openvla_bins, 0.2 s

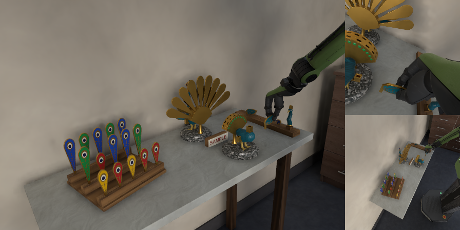R 386 7 1052, -1 95 31, -36 -30 88, 0, tips 15 40 125, 24 54 126, 6 55 125, -10 37 59. Base. Camera 1317, -6 -93 -37

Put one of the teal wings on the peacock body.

127 128 129 127 128 127 1 128 128 128 128 128 128 128 128 128 128 128 128 128 128 128
